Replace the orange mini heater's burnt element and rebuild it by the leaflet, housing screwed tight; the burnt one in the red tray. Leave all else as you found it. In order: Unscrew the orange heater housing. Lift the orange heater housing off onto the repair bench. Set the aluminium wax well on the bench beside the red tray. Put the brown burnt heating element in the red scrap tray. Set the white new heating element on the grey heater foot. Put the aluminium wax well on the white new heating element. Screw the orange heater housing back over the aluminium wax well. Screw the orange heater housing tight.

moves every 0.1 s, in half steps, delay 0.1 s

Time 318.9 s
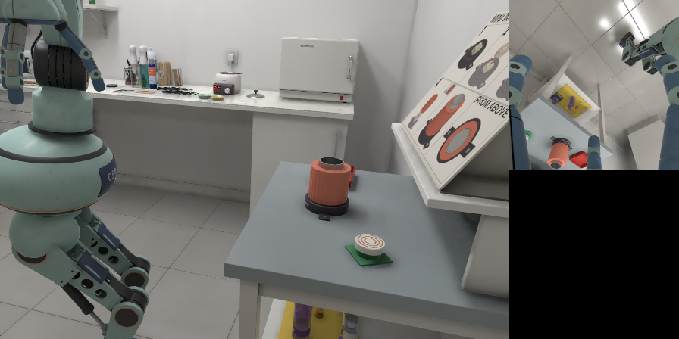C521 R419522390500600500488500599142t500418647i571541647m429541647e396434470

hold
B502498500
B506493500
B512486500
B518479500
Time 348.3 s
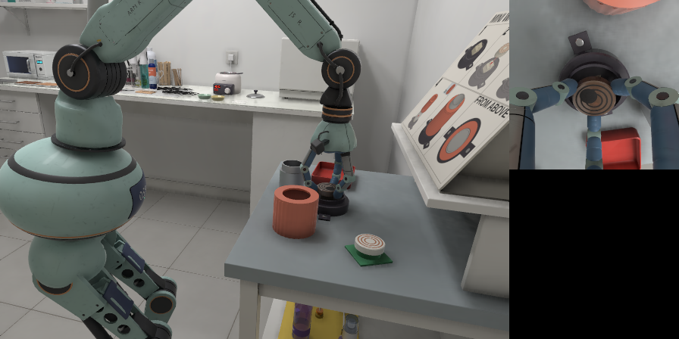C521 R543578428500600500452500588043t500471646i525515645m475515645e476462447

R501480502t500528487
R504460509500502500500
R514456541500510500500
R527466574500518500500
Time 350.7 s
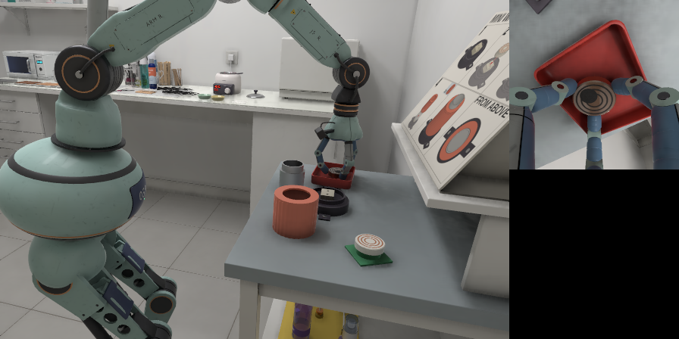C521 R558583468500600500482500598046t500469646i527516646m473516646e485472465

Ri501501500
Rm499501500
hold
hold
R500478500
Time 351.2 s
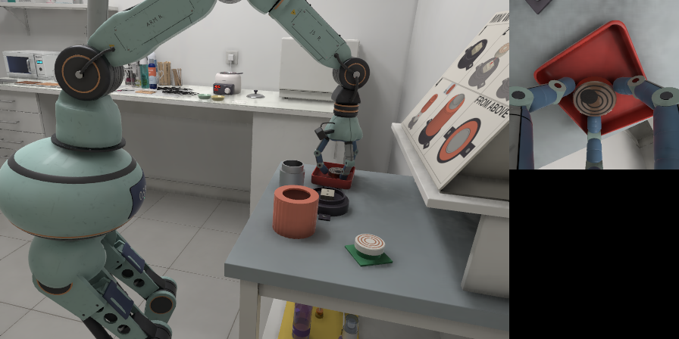C521 R558583468500600500482500598050t500467646i528517646m471517646e485472465

R499456496i501500500
R497446475t500498500i502501500m499501500
R496450449t500497501i503501501m498501501
R494466417m497501501
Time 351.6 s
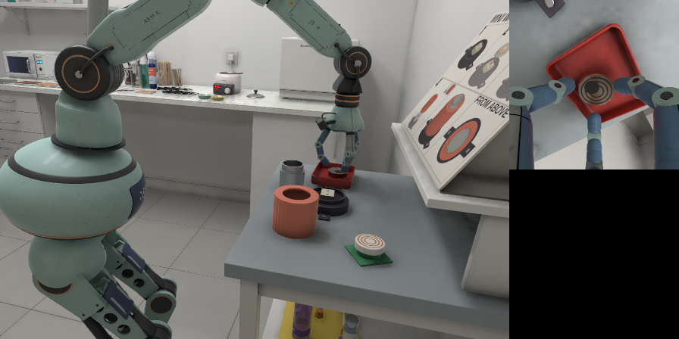C521 R557576466500600500482500598051t500467646i529517646m471517646e483468463

R493486395t500497501i503501501
R494496385t500498500m498501500
R492498384t500498500i502501500m498501500
R491500385
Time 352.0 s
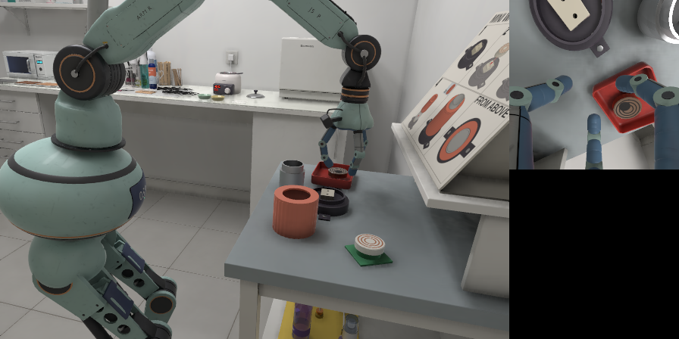C521 R556571445500600500482500598057t500463647i532518647m468518647e481466454

R492500386t500498500
R492500384t500499500i501501500
R494498385t500498500i501501500m499501500
R492498386t500499500i501501500
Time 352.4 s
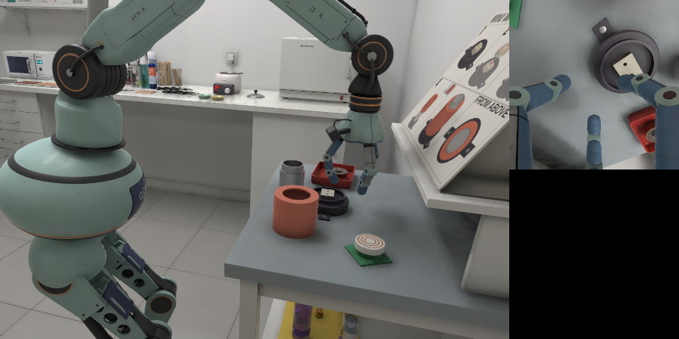C521 R555571419500600501482499598061t500461647i533519647m467519647e481468442

R491500385t500499500i501501500m498501500
R493500391
R494500397
R495500423i501500500
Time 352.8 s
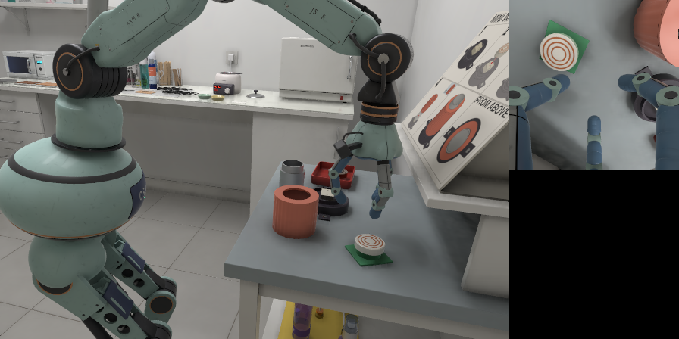C521 R553571394500600501482499598063t500460647i534520647m466520647e481475430

R495500447
R497500475
hold
hold
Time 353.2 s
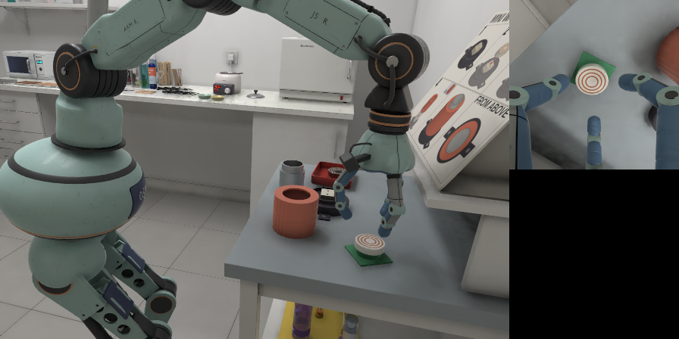C521 R552571382500600500482500598064t500460647i535520647m465520647e481479424

hold
R503516501
R504534499t500501500i499500500m501499500
R503544498t500505499i494497499m506497499
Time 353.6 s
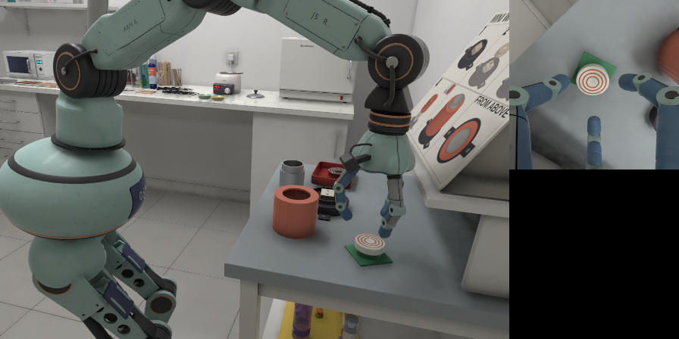C521 R553572382500600500482500598064t500460647i535520647m465520647e482480424

R503544498t500501500i499500500m501500500
R502538499t500506499i492495498m508496498
R500524500t500499500i501500500m499500500
R500510500
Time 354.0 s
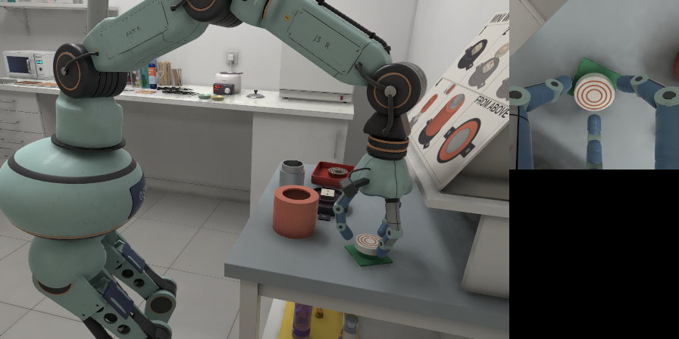C521 R553581382500600500482500598057t500463646i532518646m468519646e484485422

Ri503502501
hold
Rt500505500i495498500m505498500
Rt500502500i497498500m503499500
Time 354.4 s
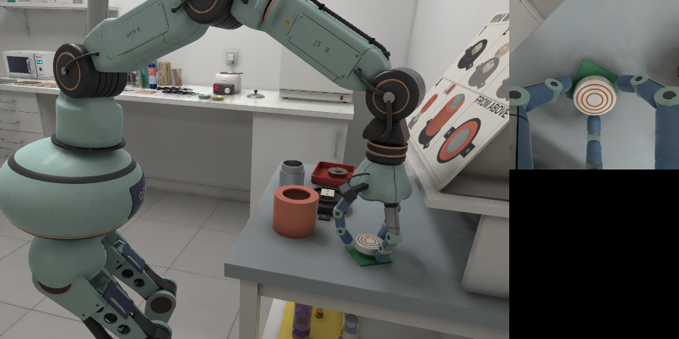C521 R553582382500600500482500598058t500462646i532519646m468518646e484485422

Rt500511497i485491495m515492495
Rt500504500i496498500m504498500
Rt500503501i500500501m499500501
Rt500508498i489494497m510494497
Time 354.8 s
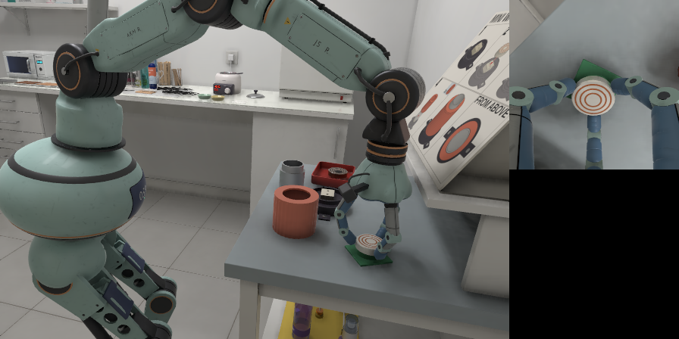C521 R553582382500600500482500598047t500468646i527515646m473516646e484485422

Rt500519492i474485487m525485487
Rt500528486i465480477m536479477
Rt500526487i466481478m534480478
Rt500526488i467481479m534481479
hold
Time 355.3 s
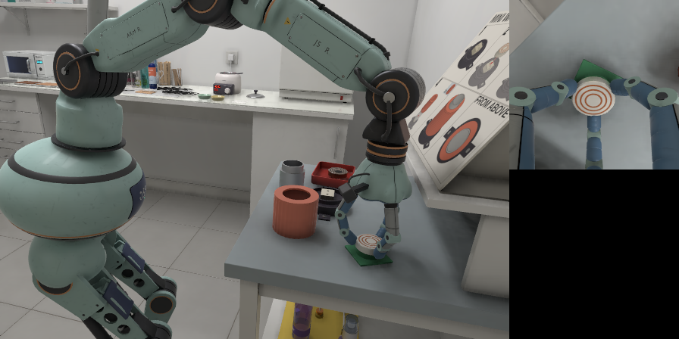C521 R553582382500600500482500598043t500470645i525514645m474515645e484485422

hold
R499480503500502500500
R498458511500504500500
R492450542500512500500
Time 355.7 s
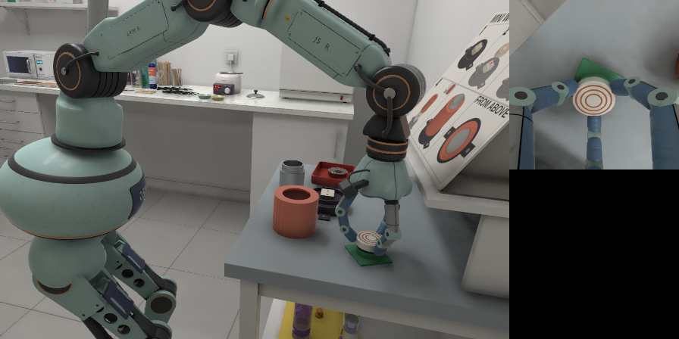C521 R553580382500600500483500599043t500470645i525514645m474515645e484485422

R484458575500520500500
R481470596500526500500
R480480604500530500500
R477488611501532502500
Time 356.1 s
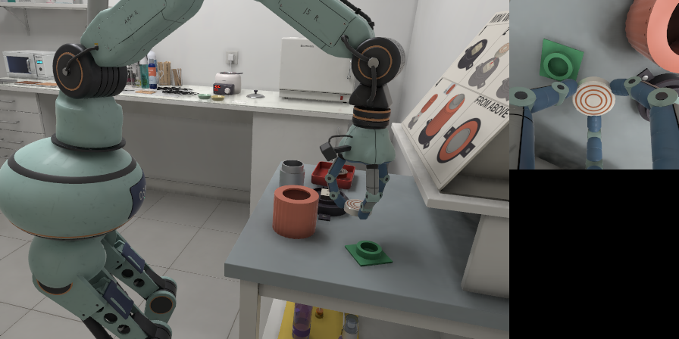C521 R550572399501600500500500600043t500470645i525514645m474515645e480472431

R476492609501532502500
R477500604501530502500
R482508593501526502500
R487518562501516502500
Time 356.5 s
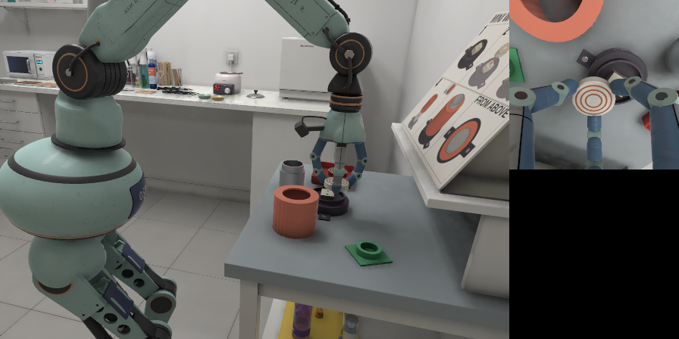C521 R544571422500600499523501597043t500470645i525514645m474515645e475461443

R493524529502508499500i466482479
R497518509
R499506503
hold
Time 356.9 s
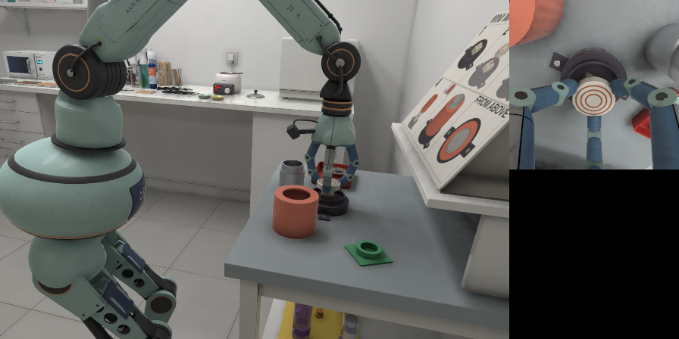C521 R543575428500600500529500596043t500471645i525515645m474515645e475460447

hold
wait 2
R500502500
R500506500
R500508500
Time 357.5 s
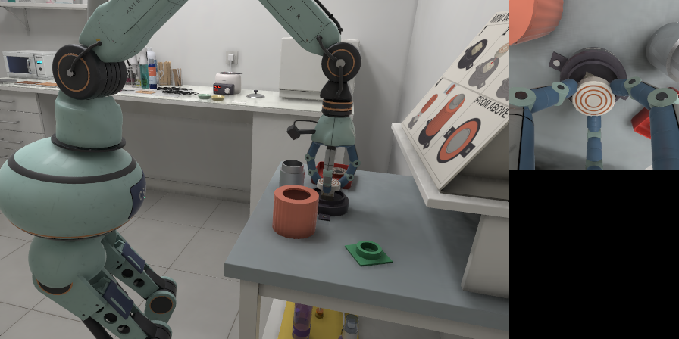C521 R543575428500600500528500596043t500471645i525515645m474515645e475460447

R502510499
R500500500
hold
hold
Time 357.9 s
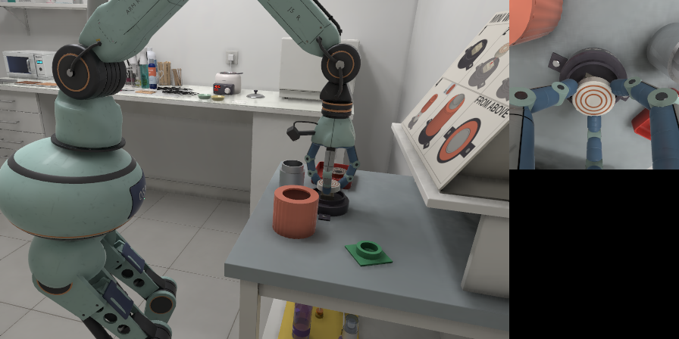C521 R543575428500600500528500596043t500471645i525515645m474515645e475461447

hold
Rt500525489i466482479m535482479
hold
R500500500500502500500
R500500500500516500500
R499502498500532500500
R500502500500550500500
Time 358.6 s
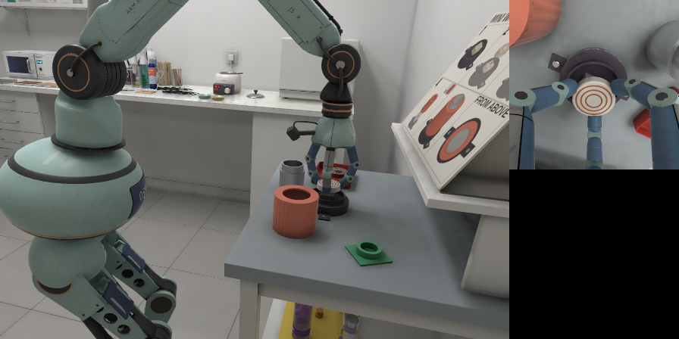C521 R543575428500600500533500594043t500471645i525515645m474516645e475461447

R500502500500564500500
R501502502500574500500
R501502502500580500500
R503502501500582500500
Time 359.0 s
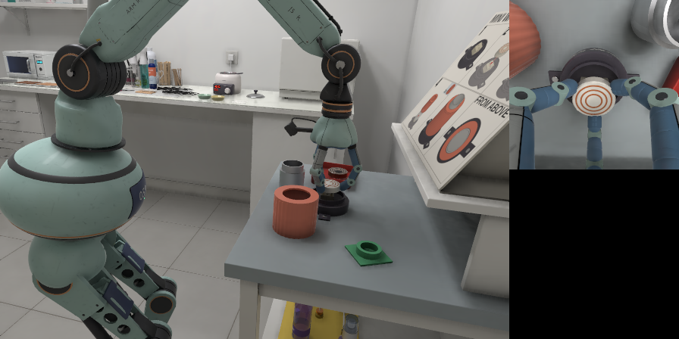C521 R543575428500600500571500570043t500471645i525515645m474516645e475461447

R502502499500582500500
R500502500502578499500
R500502500502570499500
R500502500500558500500
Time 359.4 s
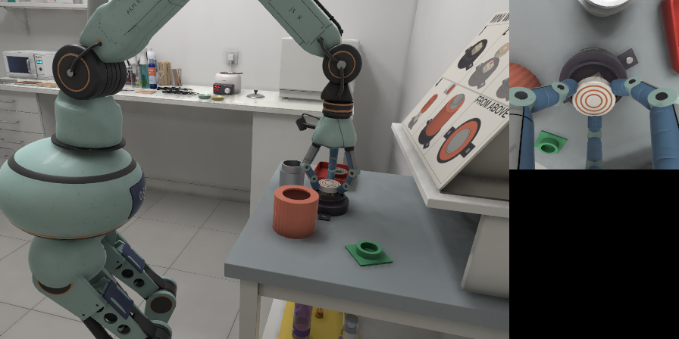C521 R543575428500600500599500517043t500471645i525515645m474516645e476461447

R502502499500550500500
R502502499500538500500
R500502500500526500500
R500502500500516500500
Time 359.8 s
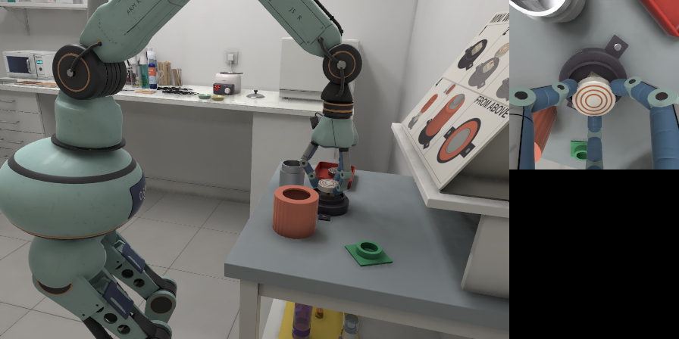C521 R543575428500600500598500479043t500471645i525515645m474516645e476461447

R500502500500508500500
Ri466483479
hold
hold
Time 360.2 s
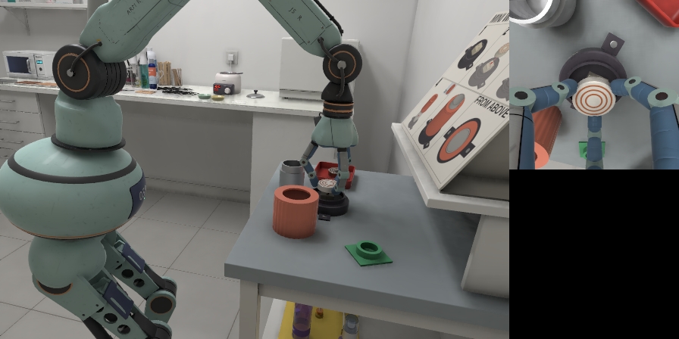C521 R543575428500600500596500471043t500471645i525515645m474516645e476461447

hold
R498502501
R498502501500496500500
R498502501500490500500
hold
R499500498500504500500
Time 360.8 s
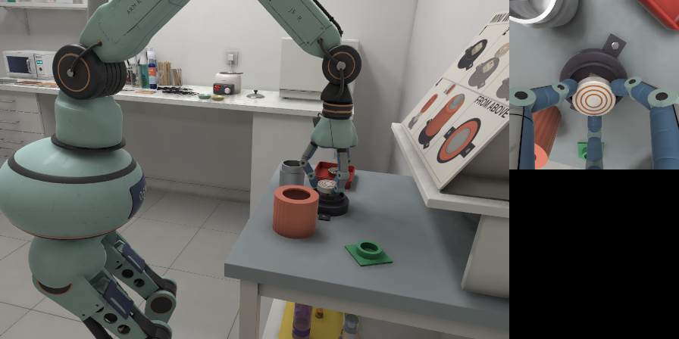C521 R543576428500600500597500474043t500471645i525515645m474516645e476461447

R499502498500512500500
R500504500500514500500
hold
R503502501500496500500
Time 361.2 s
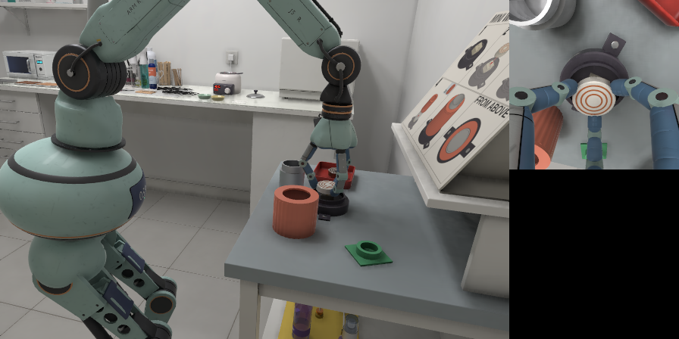C521 R543576428500600500595500468043t500471645i525515645m474516645e476461447

R500502500500492500500
R500502500
R500504500500498500500
hold
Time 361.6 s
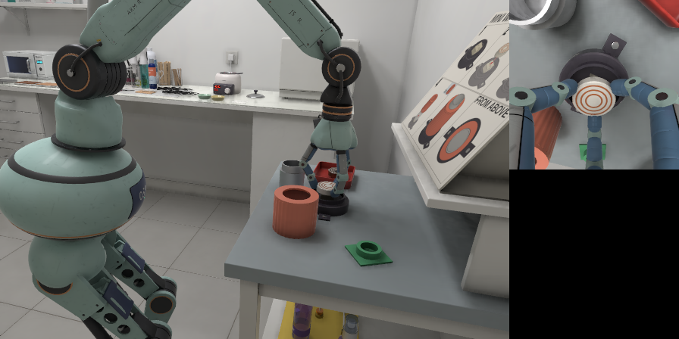C521 R543577428500600500596500471043t500471645i525515645m474516645e476462447

hold
hold
R500502500
R500506500
hold
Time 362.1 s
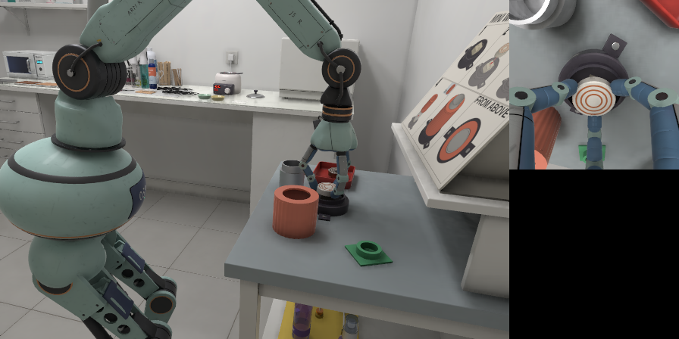C521 R543578428500600500596500472043t500471645i525515645m474516645e476462447

hold
R500502500t500518493i473487486m528485486
Rt500506498i490495497m510495497
Rt500499500i501500500m499500500
Rt500497500i502501500m498501500
Rt500497500i502501500m498501500
Rm499501500
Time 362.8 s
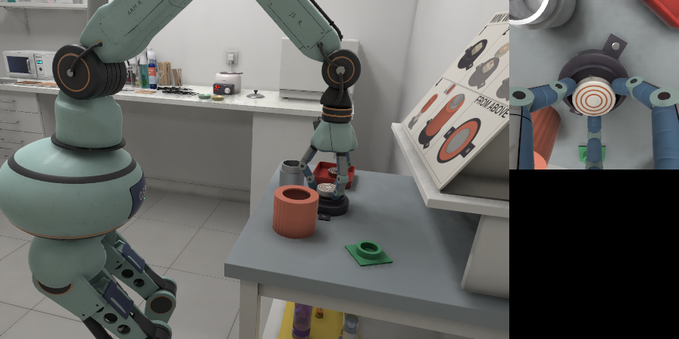C521 R543578428500600500596500472048t500468645i527516646m472517646e477462447

Ri501501500
Rt500501500
Rt500501500
Rt500500501i502501500m499500500
Rt500498501m498501501
R500498500500498500500t500496501i504502501m497501501
R498482501500486500500t500496501
R497464502500472500500t500494500i505502500m496502500
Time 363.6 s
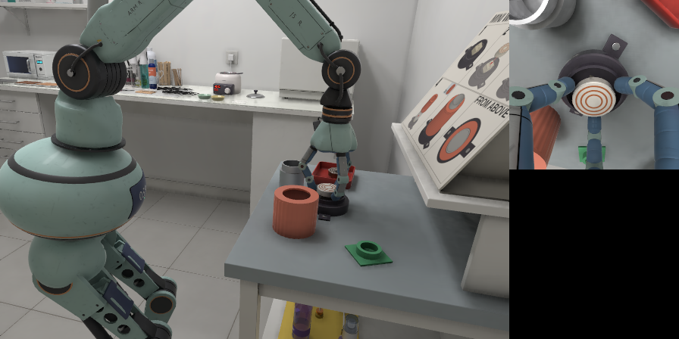C521 R543578428500600500596500472053t500466646i530518646m470518646e477462447

R491446508500450500500m496502500
R483438521500432500500t500495500i505502500m495503500
R470446540501420502500t500496500m496502500
R457460557501412502500t500495500i505503500m495503500
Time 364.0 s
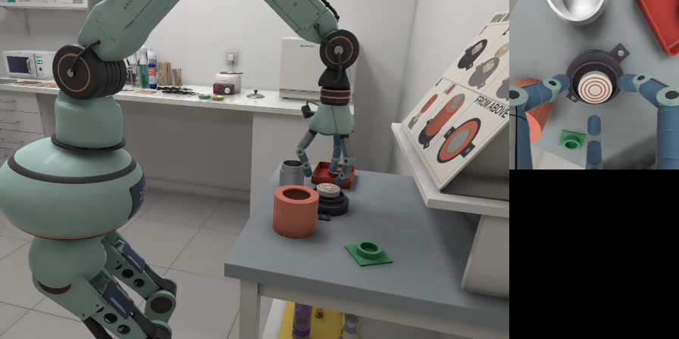C521 R541568431501600500600499507064t500460646i534520646m466520647e471456449

R447476571498408501500i503502500
R440492575498414501500t500497500i503502500m497502500
R451500563501434502500
R468502542501458502500
